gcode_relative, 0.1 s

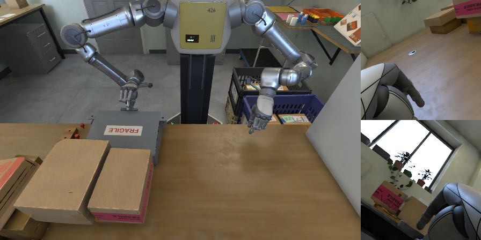R 445 -336 122, 82 -1 -57, 57 -1 82, 8, tips 16 34 134, 16 68 135, 7 47 80, -11 43 72. L 527 213 94, 13 -23 -96, -98 12 -16, 16, tips 15 -28 134, 16 -73 136, 7 -47 80, -11 -43 72. Base. Camera 1099 -71 682, -72 -3 -69, -3 100 -1

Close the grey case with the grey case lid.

T1 G91 G1 X-0.1 Y0.0 Z-1.0 A0.0 B0.0 C0.0 S6.4
T2 G91 G1 X0.0 Y0.0 Z0.0 A0.0 B0.0 C0.0 S16.1
